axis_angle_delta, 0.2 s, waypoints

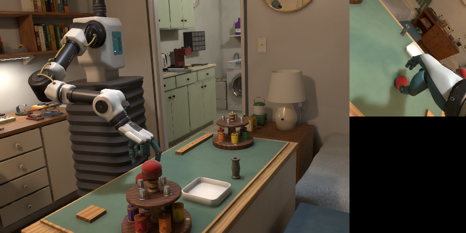R 430 -500 94, 0 0 -100, 100 5 0, 59, tips 15 10 124, 24 84 125, 6 84 125, -10 40 66, -22 39 60. Base. Camera 886 -1386 479, -35 91 -24, 94 34 -7

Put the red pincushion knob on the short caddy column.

position: -0.5 -1.3 -1.0; rotation: -0.04 0.05 -1.00 2.2; thumb: 0.0 0.0 0.0; index: 0.0 0.0 0.0; ring: 0.0 -0.1 0.0; little: 0.1 0.0 0.0
base: 0.0 0.0 0.0
